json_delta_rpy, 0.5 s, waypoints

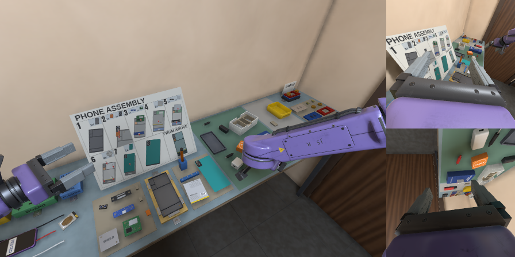R 474 -359 950, 40 -54 -74, 84 55 5, 94. L 506 207 1065, 61 -78 -11, -79 -61 -4, 94. Base. Camera 132 -19 1450, 73 -17 -66, -22 -97 0

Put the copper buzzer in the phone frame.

{"right": {"position": {"x": 32.2, "y": 76.1, "z": -15.3}, "rotation": {"roll": 38.9, "pitch": -10.7, "yaw": -34.9}}, "left": {"position": {"x": -0.1, "y": -0.1, "z": 0.0}}}
